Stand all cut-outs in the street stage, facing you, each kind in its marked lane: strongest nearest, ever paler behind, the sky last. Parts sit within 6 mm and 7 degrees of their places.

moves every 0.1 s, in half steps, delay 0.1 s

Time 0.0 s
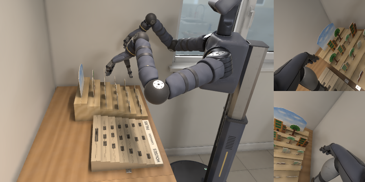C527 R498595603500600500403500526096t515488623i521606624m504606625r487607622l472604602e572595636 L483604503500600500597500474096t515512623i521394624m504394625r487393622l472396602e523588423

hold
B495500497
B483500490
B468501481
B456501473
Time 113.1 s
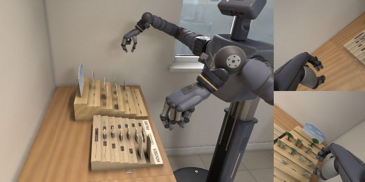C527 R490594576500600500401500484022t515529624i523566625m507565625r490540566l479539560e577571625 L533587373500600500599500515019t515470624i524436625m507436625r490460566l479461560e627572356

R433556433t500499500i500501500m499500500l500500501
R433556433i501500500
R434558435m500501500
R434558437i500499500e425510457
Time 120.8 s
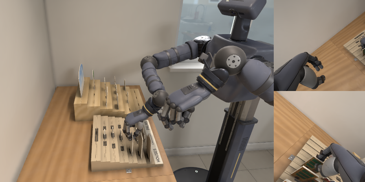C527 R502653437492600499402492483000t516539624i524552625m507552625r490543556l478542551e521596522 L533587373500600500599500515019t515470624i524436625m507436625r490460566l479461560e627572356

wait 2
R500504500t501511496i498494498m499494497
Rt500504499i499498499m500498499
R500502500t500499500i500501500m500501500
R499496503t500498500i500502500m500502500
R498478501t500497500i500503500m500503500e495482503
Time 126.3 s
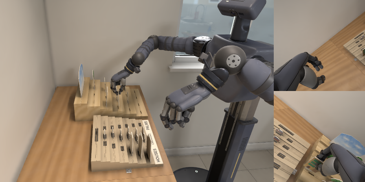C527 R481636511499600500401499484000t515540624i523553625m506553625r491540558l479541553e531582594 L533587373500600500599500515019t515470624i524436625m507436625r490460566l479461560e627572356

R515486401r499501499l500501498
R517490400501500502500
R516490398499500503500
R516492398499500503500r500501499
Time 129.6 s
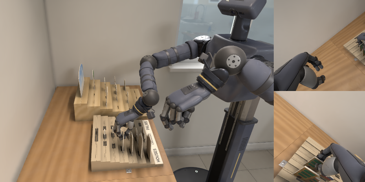C527 R492654438493600498402493483000t515540624i523553625m506553625r490542556l478542551e520595524 L533587373500600500599500515019t515470624i524436625m507436625r490460566l479461560e627571356

R501502502t501508497i499496498m500496498
Rt500501500i500499500m500499500
Rt500499500i500502500m500502500
R498496501t500498500i500503500m500503500
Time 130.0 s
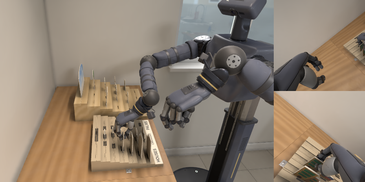C527 R492654438493600498402493483000t515539624i523553625m506553625r490542556l478542551e520596525 L533587373500600500599500515019t515470624i524436625m507436625r490460566l479461560e627571356

R498478501t500497500i500504500m500504500
R500460500t500492500i500508500m500508500r500499502l500499501e492474502
R501450506i500508500m500508500r500497503l500498505
R499446516r500499506l500499504
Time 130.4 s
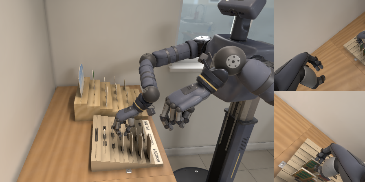C527 R492648439493600498402493483012t515533624i523560625m506560625r490541557l478541551e520593525 L533587373500600500599500515019t515470624i524436625m507436625r490460566l479461560e627571356

R498446541r500500504l501498504
R497452569r500499503l501499504
R497462591r500500502l501499504e485476586
R496470603501502497500r500500502e491478597
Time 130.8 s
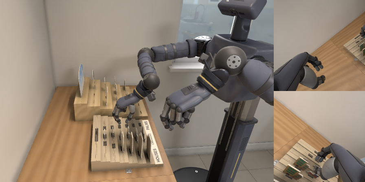C527 R492637450493600498402492483019t515530624i523564625m506564625r490540563l479539557e517588534 L533587372500600500599500515019t515470624i524436625m507436625r490460566l479461560e627571356

R496478607r500500502e499484604
R496482607501500497500r500500502e507486606
R496486607e515486609
R494490608501500497500e523486607
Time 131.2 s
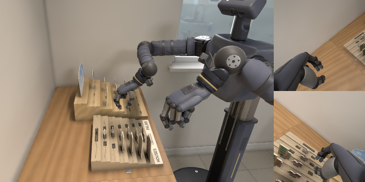C527 R491632473494600498402494484019t515530624i523564625m506564625r490540565l479539559e516584557 L533587373500600500599500515019t515470624i524436625m507436625r490460566l479461560e627571356

R494492608
R496494607501500497500
R497496609
R495498610501500497500
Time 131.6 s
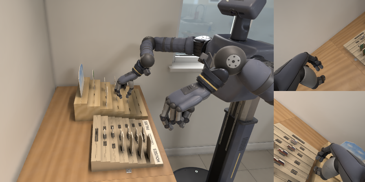C527 R490631494495600498401495484019t515530624i523564625m506564625r490540565l479539559e523581580 L533587373500600500599500515019t515470624i524436625m507436625r490460566l479461560e627571356

R494500608e563482594
R496500607502500499500
R496500607502500499500
R497504609501500497500
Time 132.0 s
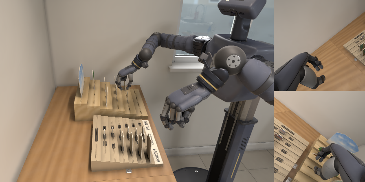C527 R489631521496600499401496484019t515530624i523564625m506564625r490540565l479539559e536578601 L533587373500600500599500515019t515470624i524436625m507436625r490460566l479461560e627571356

R494504608501500497500
R494504608
R496506607501500497500
R497508609
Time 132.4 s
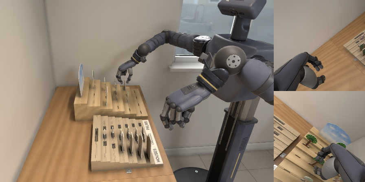C527 R487632545498600499401498484019t515530624i523564625m506564625r490540565l479539559e554576616 L533587373500600500599500515019t515470624i524436625m507436625r490460566l479461560e627571356

R495508610
R494510608
R494514608501502497500
R496516607
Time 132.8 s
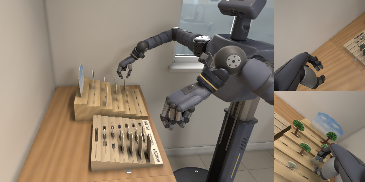C527 R486634568499600499401499484019t515530624i523564625m506564625r490540565l479539559e571572623 L533587373500600500599500515019t515470624i524436625m507436625r490460566l479461560e627571356

R496518603e543496514
R497522596
R497526578
R498530559
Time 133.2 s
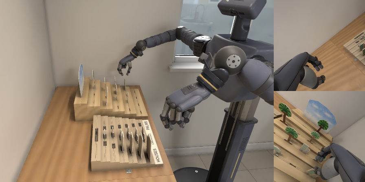C527 R485638590500600500401499485019t515530624i523564625m506564625r490540565l479539559e580570626 L533587373500600500599500515019t515470624i524436625m507436625r490460566l479461560e627571356

R497532533
R498532514
R501520502
R502506499
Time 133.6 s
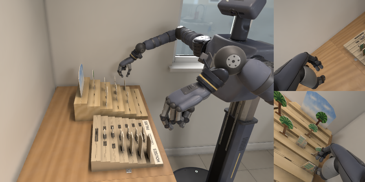C527 R485645597500600500401500484019t515530624i523564625m506564625r490540565l479539559e581570626 L533587373500600500599500515019t515470624i524436625m507436625r490460566l479461560e627571356

hold
hold
R500514500
R500530500
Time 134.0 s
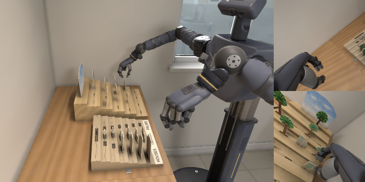C527 R485645597499600500401499484019t515530624i523564625m506564625r490540565l479539559e580570626 L533587373500600500599500515019t515470624i524436625m507436625r490460566l479461560e627571356

R500540500
R500540500t500504500i500496500m500497500
R500534500m500496500
R502526499t500504500i500495500m500496500
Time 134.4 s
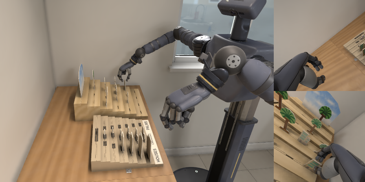C527 R485654597500600500401500484016t515532624i524562625m506563625r490540565l479539559e578571625 L533587373500600500599500515019t515470624i524436625m507436625r490460566l479461560e627571356

Rt500504500i500495500m500496500
R500502500t500504500i500495500m500496500
Rt500504500i500495500m500496500
Rt500504500i500495500m500495500
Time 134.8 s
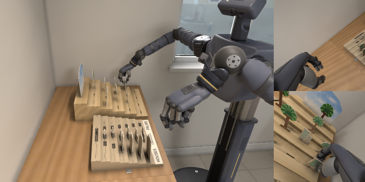C527 R485656597500600500401500484005t515537624i524556625m506557625r490540565l479539559e576571625 L533587373500600500599500515019t515470624i524436625m507436625r490460566l479461560e627571356

Rt500504500i500495500m500495500
Rt500499500i500497500m500495500
Rt501504498i499497498m500499499
Rt501512496i499495498m499498498r500501498l500501498
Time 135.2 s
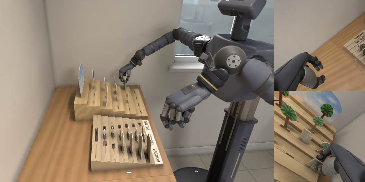C527 R485656597500600500401500485001t515537625i524552626m507553626r490540565l479539559e576571625 L533587373500600500599500515019t515470624i524436625m507436625r490460566l479461560e627571356

R500498500t502519493i498494497m499496497r500500497l501500497
R500480500i498493497m499494497r500500497l501500497
R499460498i498491496m500493496r500500497l501500498
R500450491r500500497l500500498
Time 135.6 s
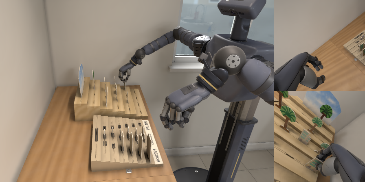C527 R485655597500600500401500485000t515540624i524553625m506553625r490540563l479539557e577571625 L533587373500600500599500515019t515470624i524436625m507436625r490460566l479461560e627571356

R501448479r500500497l500500498
R500448451r500500497l500500498
R497450423
R496458403r500501498l500501498
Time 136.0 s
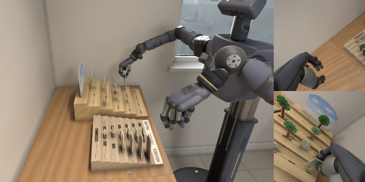C527 R485642589499600500401499485000t515540624i524552625m507553625r491540559l479539554e579570626 L533587373500600500599500515019t515470624i524436625m507436625r490460566l479461560e627571356

R496466394
R497472392501500502500
R497478392r499501499l500501499
R497482392499498503500
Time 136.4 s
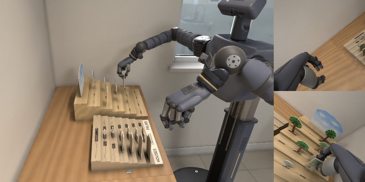C527 R485635566499600500401499485000t515540624i524552625m507553625r491541557l479540552e571572623 L533587373500600500599500515019t515470624i524436625m507436625r490460566l479461560e627571356

R498484389
R498488389r500502499l500501499e418510458
R498490389
R498490389499500503500
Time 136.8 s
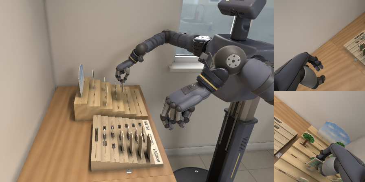C527 R484632542498600500401498484000t515540624i524552625m507553625r490542556l478542551e555575616 L533587373500600500599500515019t515470624i524436625m507436625r490460566l479461560e627571356

R498494389
R496494390e420508426
R498496389
R498498389499500503500
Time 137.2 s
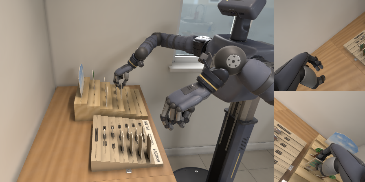C527 R483630518497600500401497484000t515540624i524552625m507553625r490543556l478542551e537578602 L533587373500600500599500515019t515470624i524436625m507436625r490460566l479461560e627572356

R498500389
R499502391
R499504391e452506396
R498506389499500503500e460504395
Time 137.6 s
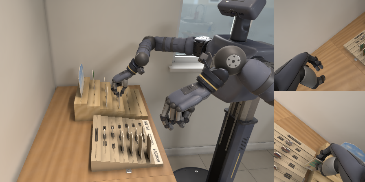C527 R483631493496600499401496484000t515540624i524552625m507553625r490543556l478542551e523581581 L533587373500600500599500515019t515470624i524436625m507436625r490460566l479461560e627572356

R496506390e469510395
R499512391e477512393
R499514391499500503500e485512391
R497518392e493512389
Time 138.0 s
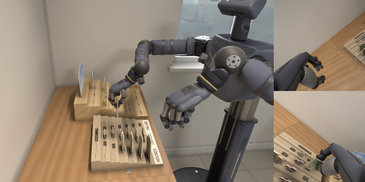C527 R482633469495600499401495484000t515540624i524552625m507553625r490543556l478542551e516582558 L533587373500600500599500515019t515470624i524436625m507436625r490460566l479461560e627571356

R498524394e501512392
R498532403
R498538416499500503500
R498544443
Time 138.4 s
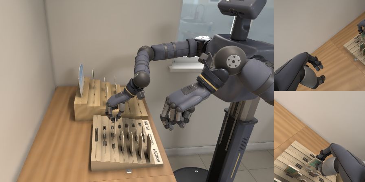C527 R482639446494600499401494484000t515540624i524552625m507553625r490543556l478542551e516585534 L533587372500600500599500515019t515470624i524436625m507436625r490460566l479461560e627571356

R500544469
R499542489
R499534498
R501520502
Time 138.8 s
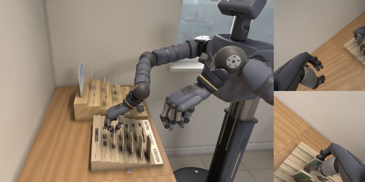C527 R482648440493600499401493484000t515540624i524552625m507553625r490543556l478542551e519591525 L533587373500600500599500515019t515470624i524436625m507436625r490460566l479461560e627571356

hold
hold
hold
R500500500500502500500
R501504502501506502500
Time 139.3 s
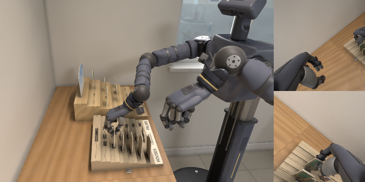C527 R482649440493600499401493484000t515540624i524552625m507553625r490543556l478542551e519592525 L533587373500600500599500515019t515470624i524436625m507436625r490460566l479461560e627571356

R503506501499510503500t503516494
R503508501499508503500
R501510502
R499512503e500500496
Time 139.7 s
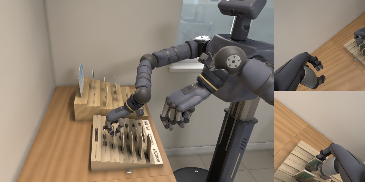C527 R482651440491600499401491490000t515540624i524552625m507553625r490543556l478542551e520593524 L533587373500600500599500515019t515470624i524436625m507436625r490460566l479461560e627571356

R500510500
R500508500
R500510500
R500510500
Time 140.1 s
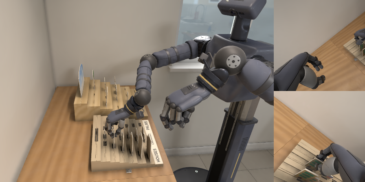C527 R482653440491600499401491490000t515540624i524552625m507553625r490543556l478542551e520594523 L533587373500600500599500515019t515470624i524436625m507436625r490460566l479461560e627571356

R500508500
hold
hold
R501504502t502512496i498493498m499495498
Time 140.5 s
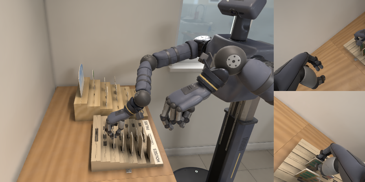C527 R482654440491600499401491490000t515540624i524552625m507553624r490543556l478542551e520594523 L533587373500600500599500515019t515470624i524436625m507436625r490460566l479461560e627571356

Rt501504499i499498499m500498499
R500502500t500499500i500501500m500501500
R500496500t500498500i500502500m500502500
R500480500t500497500i500503500m500503500
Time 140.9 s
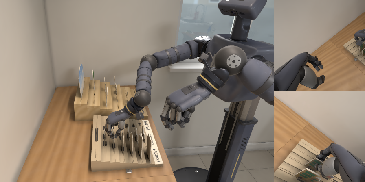C527 R482654440491600499401491490001t515538624i524554625m507555625r490543556l478542551e520594523 L533587373500600500599500515019t515470624i524436625m507436625r490460566l479461560e627571356

R499460503t500496500i500504500m500504500
R499448507t500493500i500509500m500508500r500498504l500498504
R499446516r500499503l500499503e488468515
R497448542501500497500t500496500r500498507l501498506
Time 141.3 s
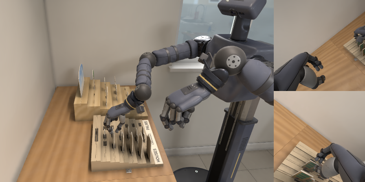C527 R482647441491600499401491490010t515534624i524558625m507559625r490542557l478541552e519591524 L533587373500600500599500515019t515470624i524436625m507436625r490460566l479461560e627571356

R494452568i499502500r500500504l501500503
R491458589501498497500t500499500r500500504l500500503
R491464601501498497500r500500502l500500502e490478599
R492472605r500500502e497478605
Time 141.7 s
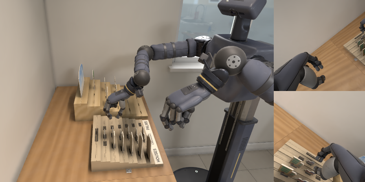C527 R480636457493600500401493489019t515530624i524564625m507564625r490541563l478540557e516586538 L533587372500600500599500515019t515470624i524436625m507436625r490460566l479461560e627571356

R492478605501500497500e505484603
R492482605500498496500r500499501l501500501e513484605
R491482606r500499501
R492486607501498497500l500499501
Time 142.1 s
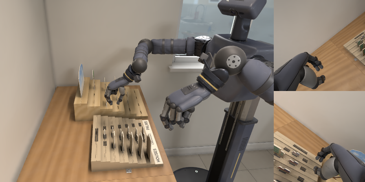C527 R479631480494600499401494488019t515530624i523564625m507564625r490541565l479540559e516582561 L533587372500600500599500515019t515470624i524436625m507436625r490460566l479461560e627571356

R492490607l500499501
R492492607501500497500
R493492606501500497500e547488588
R492496607501498497500e552484586
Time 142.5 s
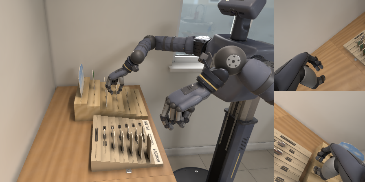C527 R477629504496600500401496487019t515530624i523564625m507564625r490540566l479539560e524580583 L533587373500600500599500515019t515470624i524436625m507436625r490460566l479461560e627571356

R492498607501498497500e557486581
R492500607e559488573
R491500606501500497500
R492504607501498497500
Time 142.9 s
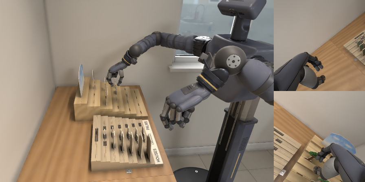C527 R475628527497600500401497486019t515530624i523564625m507564625r490540566l479539560e536577601 L533587373500600500599500515019t515470624i524436625m507436625r490460566l479461560e627572356

R492506607501498497500
R492510607
R492516605499500498500
R492522600499498498500
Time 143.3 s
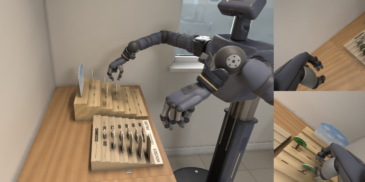C527 R473630550499600500401499485019t515530624i523564625m507564625r490540566l479539560e550576613 L533587373500600500599500515019t515470624i524436625m507436625r490460566l479461560e627572356

R492530591
R495536570
R498540548
R499538525
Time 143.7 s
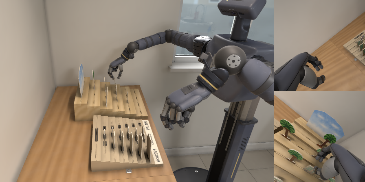C527 R472637568500600500401500484019t515530624i523564625m507564625r490540566l479539560e560575619 L533587373500600500599500515019t515470624i524436625m507436625r490460566l479461560e627572356

R499534507
R500520500
R500506500
R500500500
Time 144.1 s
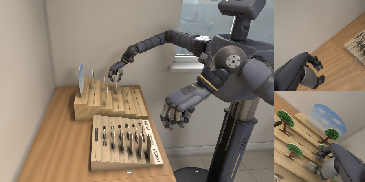C527 R472643570500600500401500484019t515530624i523564625m507564625r490540566l479539560e560576619 L533587373500600500599500515019t515470624i524436625m507436625r490460566l479461560e627572356

hold
R500502500
R500514500
R500528500
R500538500
R500540500t500503500i500496500m499497500
